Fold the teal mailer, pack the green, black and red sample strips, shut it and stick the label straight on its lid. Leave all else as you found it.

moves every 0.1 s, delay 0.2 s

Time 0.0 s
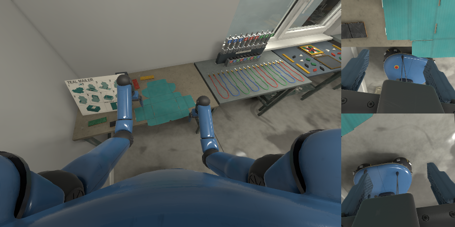C558 R550696357500600500600500507094e553651278 L436671372500600500600500508094e443638296

hold
B501499501
B505498502
B509495505
B514493507
B518491509
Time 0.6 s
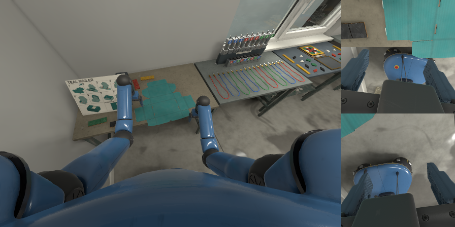C558 R550696357500600500600500508094e553651278 L437671372500600500600500508094e443638297

B523489511
B526487513
B528486515
B530485516
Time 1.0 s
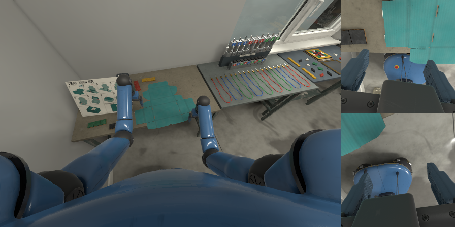C558 R550696357500600500600500508094e553651276 L437671372500600500600500508094e442638295

B532485517
L500500500 B534484517
B534484518
B534483518
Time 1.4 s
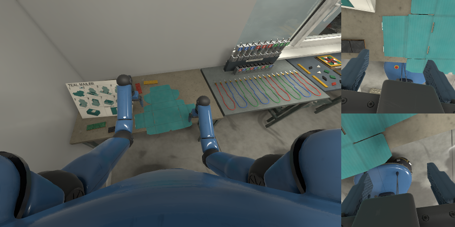C558 R550696357500600500600500508094e553651276 L436671372500600500600500508094e442638295

B533484517
R500499499 B531485516
B529486515
B527487514
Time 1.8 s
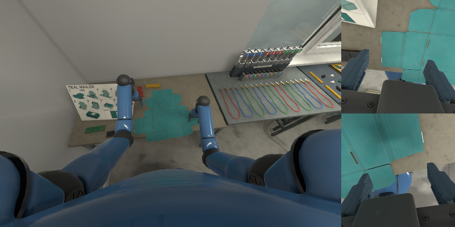C558 R550697357500600500600500508094e553651276 L436671372500600500600500508094e442638295

B524488512
B520490510
B516492508
B511494506
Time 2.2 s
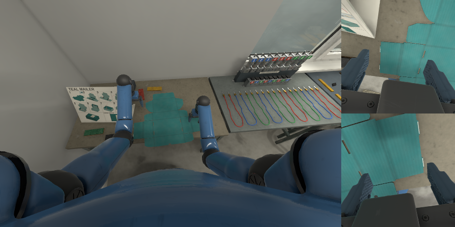C558 R550696357500600500600500508094e553651276 L436671372500600500600500508094e442637295

B507496504
hold
hold
hold
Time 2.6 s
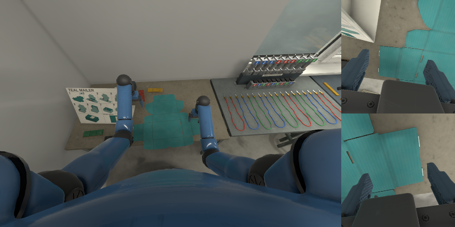C558 R550696357500600500600500508094e553651277 L436671372500600500600500508094e442637296

hold
hold
hold
R494500481500499501460 L507516497500499499460
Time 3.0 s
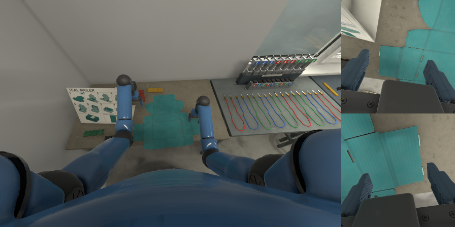C558 R550696357500600500600500508094e553651278 L437671372500600500600500508094e443638297

R488499461500498503460 L514531492500499497460
R486498453500498504460 L517536490501499496460
R486498454499499503461 L517535490501498497500
R486499455499499503500 L517536491500498497462
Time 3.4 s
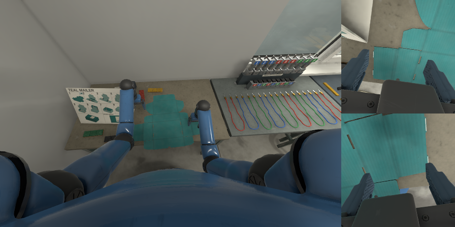C558 R546696346497600500600503509082e553653269 L441680370503600500600497509094e444640293

R488500459499498503500 L516533493501498497500
R492500475 L509521496501499498500
R497500492500500501500
R500500500500500501500 L500500500
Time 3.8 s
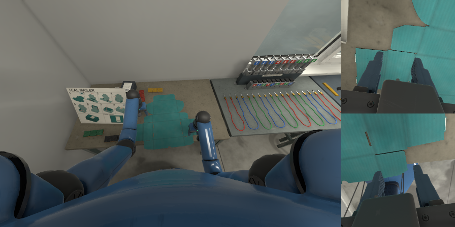C558 R541696328493600499599507512050e554655252 L448695367507600501599493512050e446644287

hold
hold
hold
hold
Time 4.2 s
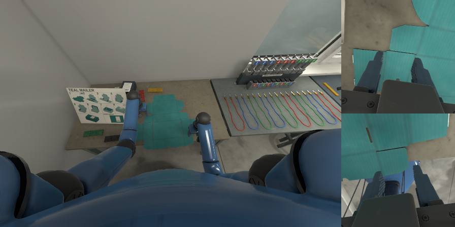C558 R541696327492600499599508512050e555655250 L448696366507600501599492512050e446644286

hold
hold
L500499500
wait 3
R500520500 L500520499
R501540500 L500540498
R501544499 L501544498500499499500
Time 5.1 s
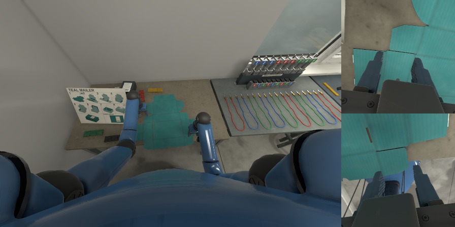C558 R541697327492600499599508512050e555655250 L448697367507600501599492511050e446644286

R501538499 L501538499
R501529499 L500529499500500500500
R500519500 L500519499
R500510500 L500509500
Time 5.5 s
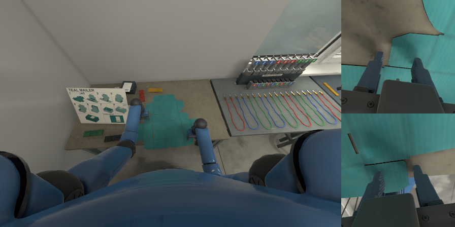C558 R541716327492600499599508512050e555655248 L448716366508600501599492512049e446644287

L501510500
hold
hold
R497505501 L502505498
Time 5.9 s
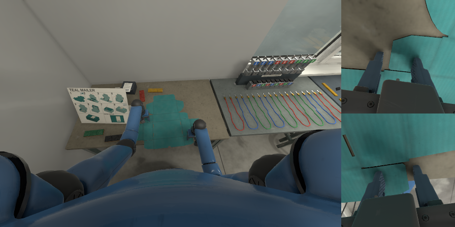C558 R541716329494600500599506512049e555655250 L448716368507600501599493512049e446643289

R496502503 L503502497
R494501505 L506501495
R493501507 L508501494
R497501506 L511501500500501498500
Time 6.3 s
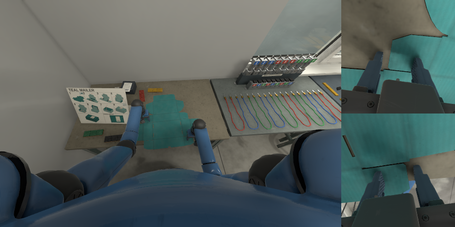C558 R541716327494600499599506511051e555655249 L448716366507600501599493512050e446644287

R504501504500501502500 L513501507500502499500
R509501505500503501500 L517501513500503499500
R513501504500504501500 L520501516500504499500
R513501504500504501500 L519501516500504499500
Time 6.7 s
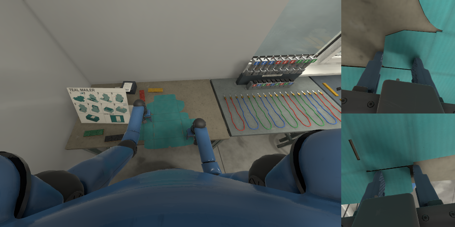C558 R541716330493600499599507509049e555655251 L453716367507600501599493510050e448644288

R511501503500503500500 L516501514500503499500
R508500501 L509500510
R505498498 L503497505
R503496498 L503489495500501500500
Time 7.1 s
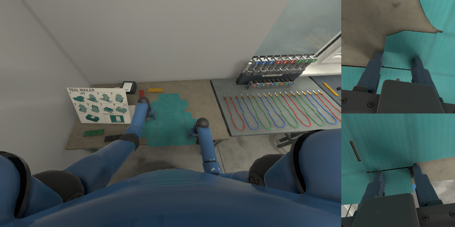C558 R545716330492600500600508504050e555655251 L460716372508600500600492506050e450640294

R500494499 L508482483
R499494499 L517487470500500501500
R500494499 L523496461500499502500
R501494500 L525500458500499502500
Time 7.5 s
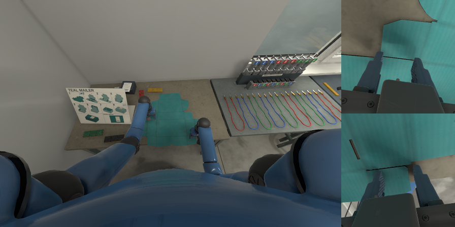C558 R546714329492600500600508504050e555655249 L462711367508600500600492505050e451642290

R501495500 L526501458500499502500
R500496500 L525502459
R500497499 L525502459499499501500
R502497498500499500500 L525501458499499502500
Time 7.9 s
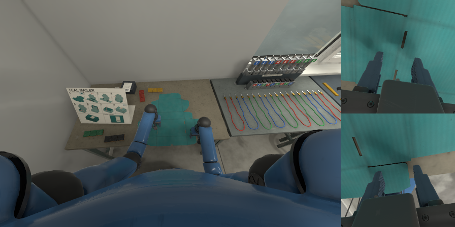C558 R546712329492600500600508504050e554655249 L474711349504600501600496506050e453650273

R503498497500498500500 L525500458
R504499496500498500500 L525501459500499502500
R504500496500498500500 L523501462
L514500476
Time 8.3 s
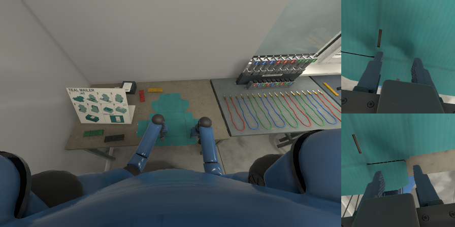C558 R547711328492600500599508506050e555655249 L485711331502600500600498507050e453654259

R501501499 L504500492499500500500
hold
hold
L500500501
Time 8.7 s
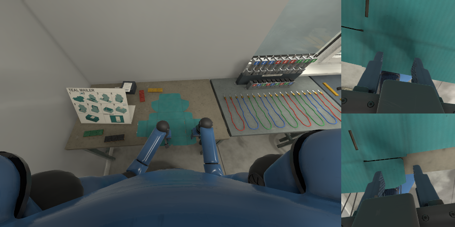C558 R548711327492600499599508508050e555655248 L490711323500600500600500508050e452655252

R500499500
L501500500
R500499500
hold
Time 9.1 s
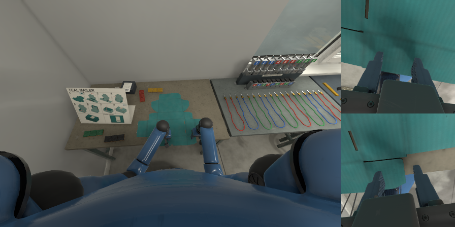C558 R548711327492600499599508508050e555655248 L490711323500600500600500508050e452655252

hold
R496507495500502500500 L497509500500502500500
R493514492500503500500 L494518499500504500500
R495514494500502500500 L495518499
R497509497 L498513500
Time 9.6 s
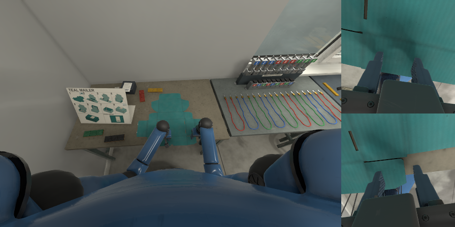C558 R548712327492600500599508506050e555655247 L490713323500600500600500507050e452655252

R496505500 L499511500
R494502501
R491502501
R491500501
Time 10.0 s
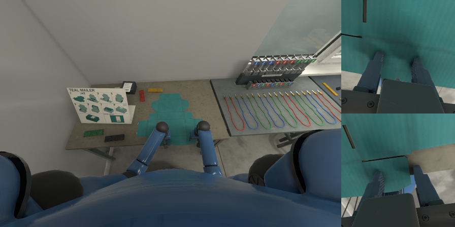C558 R546716326493600500600507505051e555655247 L489716324500600501600500505050e452655254

R492496501
R493491501
R493487501
R491486501
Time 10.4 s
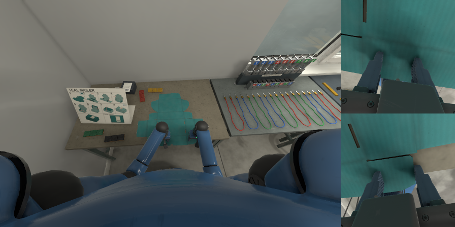C558 R543716325494600500600506504053e555655246 L488716324500600500600500505050e451655253

R489485501500500502507
R490487501
R498498502499500505500
R508510502499500508500
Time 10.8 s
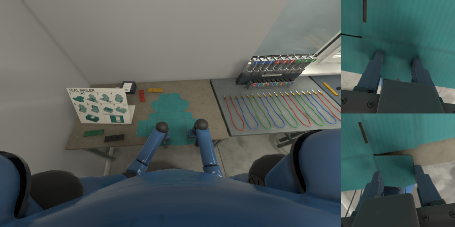C558 R542709325494600500600506504053e555655247 L488716324500600500600500505050e451655253

R509517502500500509500
R506519502500500508500
R500512502499500506500
R495503502499500504500
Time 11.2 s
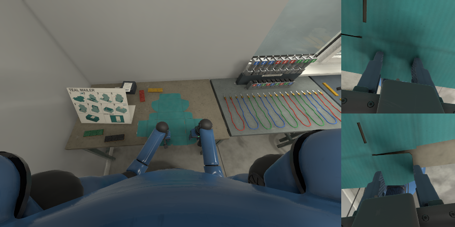C558 R544712326485599500599515504050e555655246 L489716324500600500600500505050e452655253

R493495501500500508500
R492489501500500513500
R489486500499500515500
R484485500499499514500
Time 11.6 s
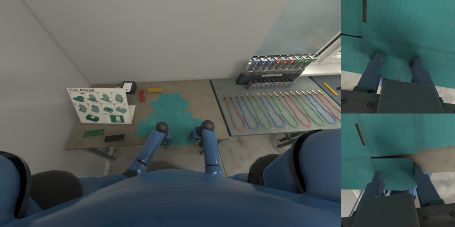C558 R543713326473596499596527504052e554655247 L488716324500600500600500505050e452655253

R481486501499500511500
R479486501499500509500
R478488501499500507500
R477491501500500505500
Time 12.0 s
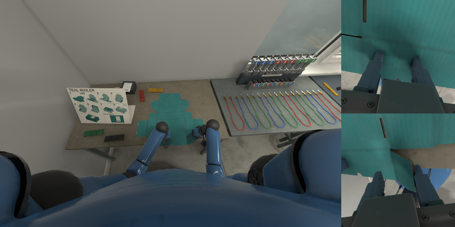C558 R538707325457590498590543504050e554655247 L488716324500600500600500505050e452655253

R474498500500500503500
R472503501
R475507501
R479512501
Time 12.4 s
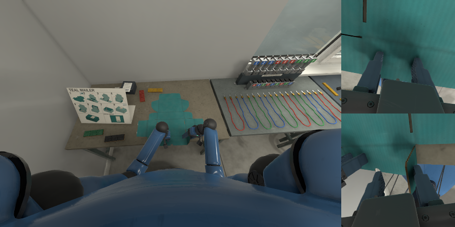C558 R528703325451587498587549504050e554655247 L488716324500600500600500505050e452655253

R483516501
R487517501
R493513501
R498504502500500500500
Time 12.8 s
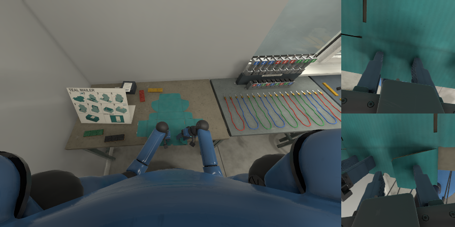C558 R518708324451587498587550504050e555655246 L489716324500600500600500505050e452655253

R503485502500500494500
R508468502500500487500
R513461502500500484500
R515464503500500483500 L499509500
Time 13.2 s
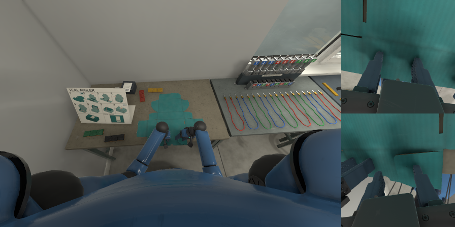C558 R517708324454589498589546504050e555655247 L489716324500600500600500505050e452655253

R507482503500500483500 L497496500
R496500502500500485500 L492482500500500499500
R492508500500500487500 L479481500500500498500
R492510499501500488500 L466492498500500497500
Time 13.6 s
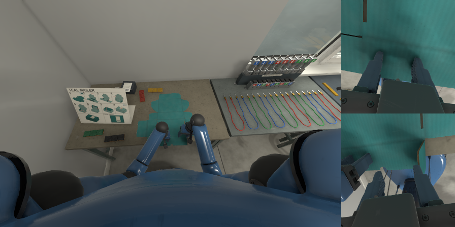C558 R522694324478597499597522504050e555655250 L488715323500600500600500505050e451655252

R493515498501500490500 L460499497500500497500
R495522499500499492500 L459501497500500497500
R498531500500500495500 L459501499500500497500
R499535500 L461501500501500498500
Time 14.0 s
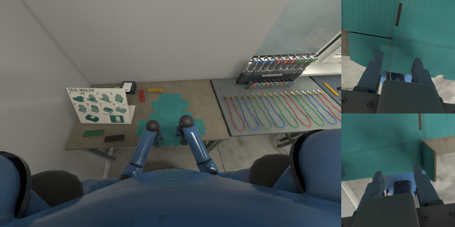C558 R519699324496600500600504504050e554655252 L475710322504600500600496505050e448655246

R500523500 L476502499500500499500
L493501499500500500500
hold
hold
